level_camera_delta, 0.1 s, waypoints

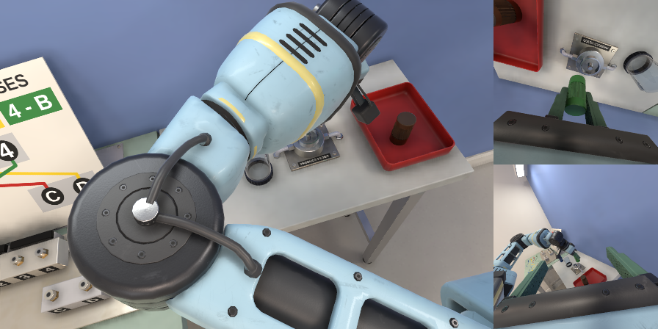R 455 226 352, -96 8 27, 28 13 95, 110. L 50 461 396, -12 93 34, -95 0 -31, 30. Base. Camera 569, -13 85 50, 99 15 0

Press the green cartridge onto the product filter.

R500500500500500500500 L488502476500495500490 B500500500
